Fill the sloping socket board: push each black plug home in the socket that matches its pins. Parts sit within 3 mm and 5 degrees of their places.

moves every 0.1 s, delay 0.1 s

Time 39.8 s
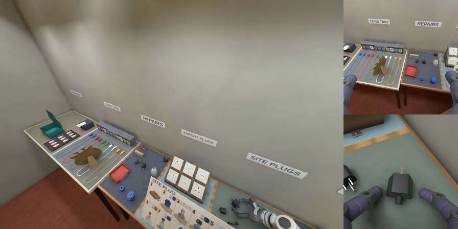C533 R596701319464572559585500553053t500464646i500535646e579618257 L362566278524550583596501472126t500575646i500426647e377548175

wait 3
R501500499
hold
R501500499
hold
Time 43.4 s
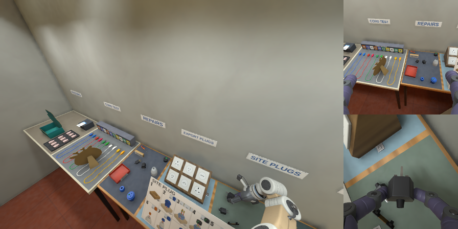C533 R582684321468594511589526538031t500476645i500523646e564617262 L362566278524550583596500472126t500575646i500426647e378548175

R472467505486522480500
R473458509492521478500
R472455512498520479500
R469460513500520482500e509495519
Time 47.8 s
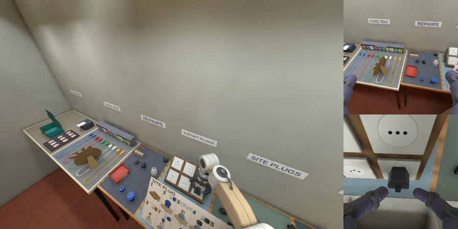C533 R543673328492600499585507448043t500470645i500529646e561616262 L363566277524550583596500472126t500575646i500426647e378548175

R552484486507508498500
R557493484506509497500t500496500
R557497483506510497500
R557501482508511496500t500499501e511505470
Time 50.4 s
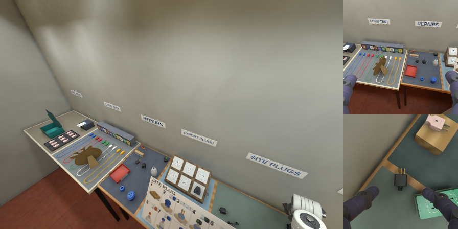C533 R647684295542591503507500400063t500460646i500539647e592618236 L362566278524550583596501472126t500575646i500426647e377548175

hold
hold
hold
R504512500t500505500i500495500
R509525500
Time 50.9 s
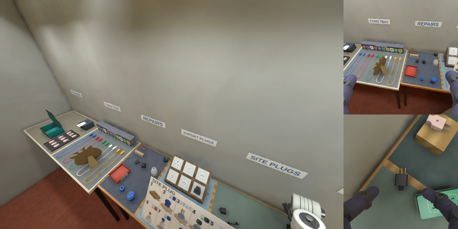C533 R648686296542591503507500400061t500461646i500538647e592618237 L362566278524550583596501472126t500575646i500426647e377548175

R511532499500501500500t500505500i500495500
R511532500t500505500i500495500
R509526500t500505500i500495500
R506518500t500505500i500494500
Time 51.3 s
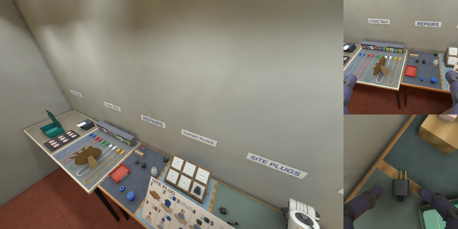C533 R652698296542591502506500400049t500467646i500533647e592618243 L362566278524550583596501472126t500575646i500426647e377548175

R503509499t500506500i500494500
R501503499t500506500i500494500
Rt500506500
Rt500506500i500494500
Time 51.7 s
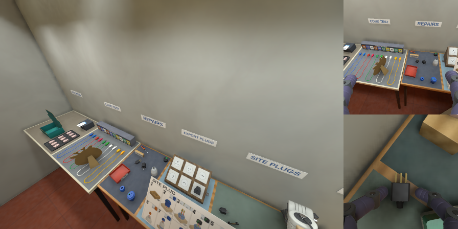C532 R653701296542591502506500400038t500474646i500529647e593617246 L362566278524550583596500472126t500575646i500426647e378548176

Rt500506500
Rt500506500
Rt500506500i500494500
Rt500506500i500494500
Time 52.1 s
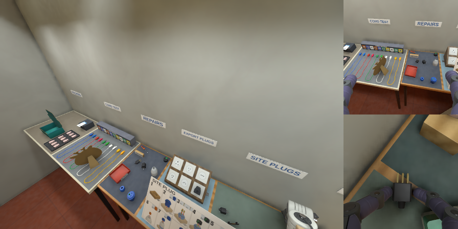C533 R653701296542591503506500400029t500480647i500526647e593617246 L362566278524550583596501472126t500575646i500426647e378548175

Rt500506500i500494500
Rt500507497i500490497
Rt500519491i500471488
Rt500529483i500456475
R500502499t500532481i500453472
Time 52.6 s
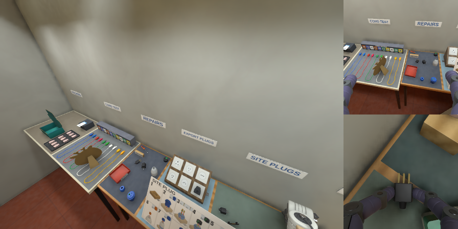C533 R653701296542591503506500400021t500485645i500523646e593617246 L362566278524550583596501472126t500575646i500426647e378548175

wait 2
R500490499t500516493i500474490
R498478499t500499500i500499500e501501485
R494468499t500498500i500502500
R489466498t500496500i500504500
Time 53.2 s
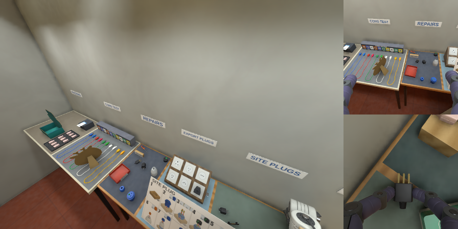C533 R652694296542591503506500400025t500483646i500525647e592618241 L362566278524550583596501472126t500575646i500426647e377548175

R487470499t500487500i500510500
R490479499t500477500i500519500
R495489500t500482500i500512500
Ri500505500
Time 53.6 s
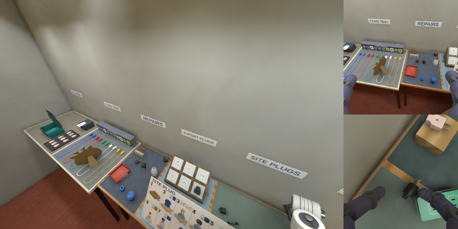C533 R648685295542591503506500400060t500463646i500539647e592618236 L362566278524550583596501472126t500575646i500426647e378548175

hold
hold
hold
hold
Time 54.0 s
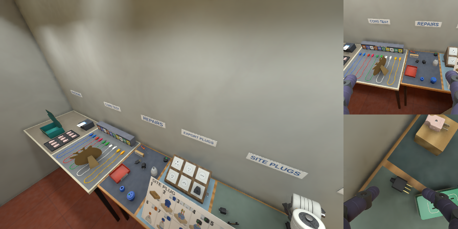C533 R648684295542591503506500400062t500460646i500539647e592618236 L362566278524550583596501472126t500575646i500426647e377548175

R501499499
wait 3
R493494491496492501500
R485488482491483502500
R479484475487475504500
R477483473485470505500
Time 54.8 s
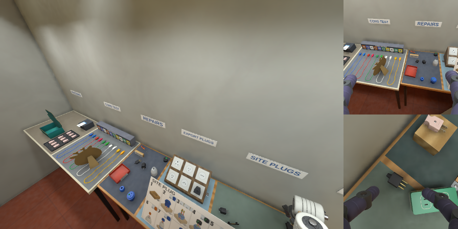C533 R643681291540592502521492403062t500460646i500539647e592617228 L362566278524550583596501472126t500575646i500426647e377548175

R479483474485466504500
R483485476485466504500
R488488481485465504500
R494491486487466504500
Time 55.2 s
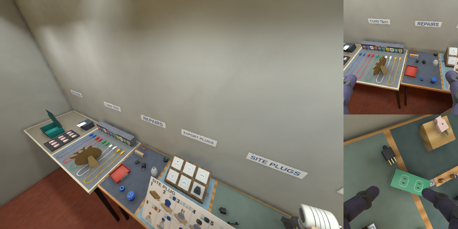C532 R635675281534594500564476427062t500460646i500539647e587616219 L362566278524550583596501472126t500575646i500426647e377548176

R501494493488465503500
R508497499489464503500
R515502505490463503500
R519505509491463504500
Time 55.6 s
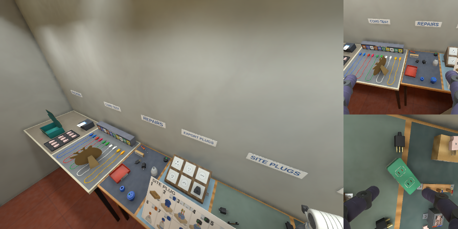C532 R636673278530595500592471472062t500460646i500539647e581618224 L362566278524550583596501472126t500575646i500426647e378548176

R519506510492464503500
R518507509492463503500
R516507507491464502500
R515507507490464502500e523497515
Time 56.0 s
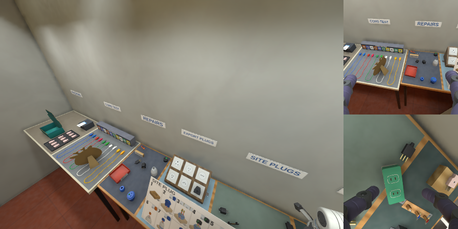C533 R643676282525597503594475525062t500460646i500539647e583619233 L362566278524550583596501472126t500575646i500426647e377548175

R513508506490464502500e526495512
R511508505490464502500
R509508504490464502500
R508509504489464502500
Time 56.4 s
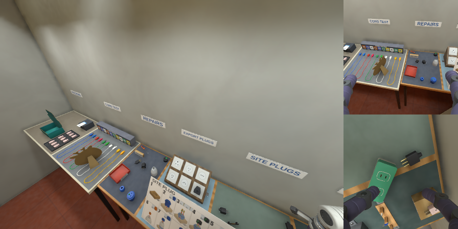C533 R647679284521598501568485571062t500460646i500539647e594617237 L362566278524550583596501472126t500575646i500426647e377548175

R506509503489465501500
R505509502489465501500
R504510502489464501500
R503510502490465501500
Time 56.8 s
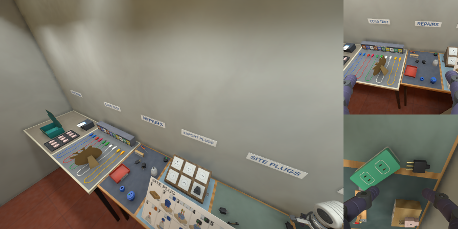C533 R650684286521598495524500597062t500460646i500539647e605613238 L362566278524550583596501472126t500575646i500426647e377548175

R503508502491464501500
R502506502493463501500
R502504504495463501500
R501501505498463502500
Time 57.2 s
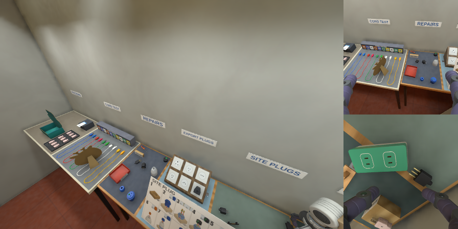C533 R651687287523597495472512595062t500460646i500539647e613607237 L362566278524550583596501472126t500575646i500426647e377548175

R501498507501463503500
R501496508503463504500
R501494508505465504500
R501492508506467505500
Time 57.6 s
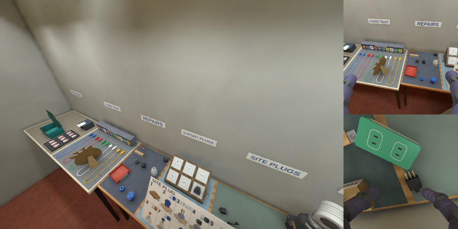C533 R651687290518598507427509568062t500460646i500539647e620601234 L362566278524550583596501472126t500575646i500426647e377548175

R501492507505474504500
R501494506504481504500
R500497503503490502500
hold
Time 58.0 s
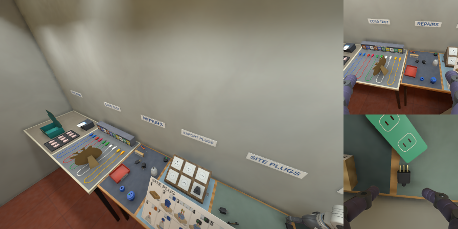C533 R651684293509598518408501540062t500460646i500539647e624597233 L362566278524550583596501472126t500575646i500426647e377548176

hold
hold
hold
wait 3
R500512502t500505500i500495500
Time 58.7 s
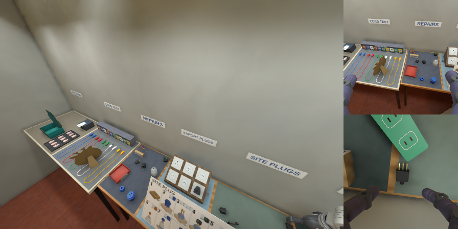C533 R651684293508598519408500539062t500460646i500539647e624597233 L362566278524550583596501472126t500575646i500426647e377548175

R501525505
R501532506t500505500i500495500
R502531505500500500500t500505500i500495500
R501525504t500505500i500495500
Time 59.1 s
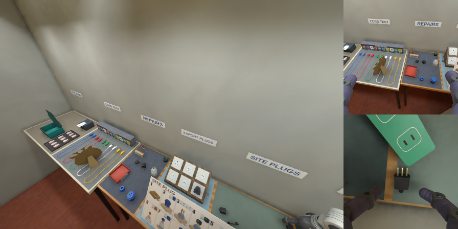C533 R651696295508598519408500539050t500466646i500534647e622600240 L362566278524550583596501472126t500575646i500426647e377548175

R501518502t500505500i500495500
R500509501t500505500i500495500
Rt500505500i500495500
Rt500505500i500495500
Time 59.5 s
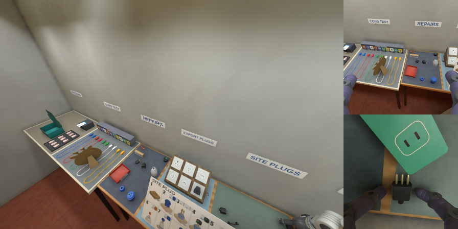C533 R652701296508598519408500539041t500472646i500529647e620601244 L362566278524550583596501472126t500575646i500426647e377548175

R501501499t500505500i500495500
Rt500504500i500495500
Rt500505500i500495500
Ri500495500
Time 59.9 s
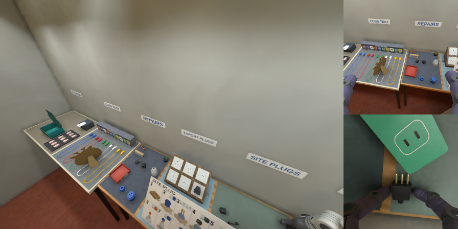C533 R652701296508598520408500539032t500477646i500526647e620601245 L362566278524550583596501472126t500575646i500426647e377548175

Rt500505500i500499500
Rt500505500i500501500
Rt500505500
Rt500505498i500491498
Rt500517492i500471489
Rt500527485i500456477
